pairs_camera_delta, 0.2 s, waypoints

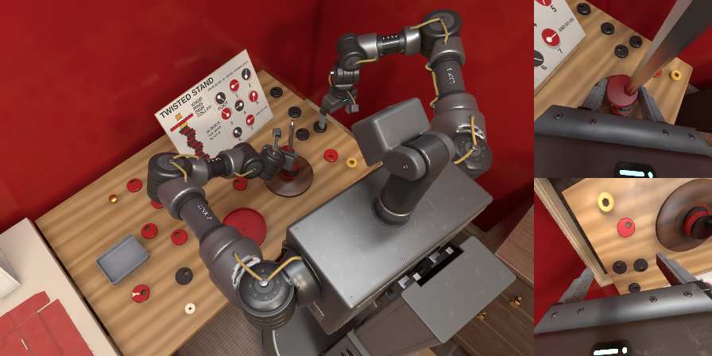R 240 -215 1318, 1 51 86, -82 49 -29, 110. L 67 -88 1282, 32 -24 92, 91 36 -22, 55. Base. Camera 1210, -1 -51 -86

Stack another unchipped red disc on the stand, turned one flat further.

R: position x=+0 y=+0 z=+0 | L: position x=+0 y=+27 z=+43 rotation rx=+0.0 ry=+0.0 rz=+0.1 grip=-2 | base forward=+0 left=+0 turn_left=+0.0
